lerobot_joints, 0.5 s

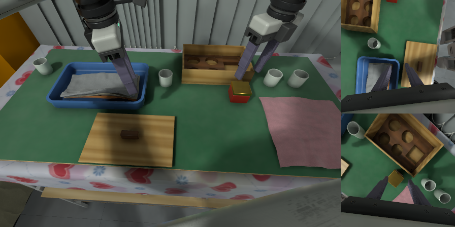R joints 115 57 -115 90 105 -83 13, 500 -345 118, 3 5 -100, 28 -96 -4, 71. L joints 95 15 -84 77 98 -91 -27, 506 15 138, -1 -14 -99, -100 0 1, 50. Torso joints 398. Base. Head -12 53. Camera 142 -16 459, 58 -13 -80, -22 -98 0
{"right_j1.pos": 114.5, "right_j2.pos": 56.6, "right_j3.pos": -115.0, "right_j4.pos": 89.5, "right_j5.pos": 105.2, "right_j6.pos": -83.1, "right_j7.pos": 13.4, "right_grip.pos": 55, "left_j1.pos": 95.1, "left_j2.pos": 15.5, "left_j3.pos": -84.4, "left_j4.pos": 77.1, "left_j5.pos": 97.6, "left_j6.pos": -91.0, "left_j7.pos": -27.5, "left_grip.pos": 39, "t1.pos": 397.6, "forward.pos": 0.0, "left.pos": 0.0, "turn_left.pos": 0.0, "pan.pos": -12.4, "tilt.pos": 53.3}

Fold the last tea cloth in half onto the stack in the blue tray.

{"right_j1.pos": 113.9, "right_j2.pos": 56.3, "right_j3.pos": -114.4, "right_j4.pos": 85.3, "right_j5.pos": 107.1, "right_j6.pos": -83.5, "right_j7.pos": -10.4, "right_grip.pos": 53, "left_j1.pos": 94.8, "left_j2.pos": 10.9, "left_j3.pos": -83.9, "left_j4.pos": 75.7, "left_j5.pos": 96.6, "left_j6.pos": -88.7, "left_j7.pos": -21.6, "left_grip.pos": 39, "t1.pos": 396.6, "forward.pos": 0.0, "left.pos": 0.1, "turn_left.pos": 0.0, "pan.pos": -12.4, "tilt.pos": 53.3}
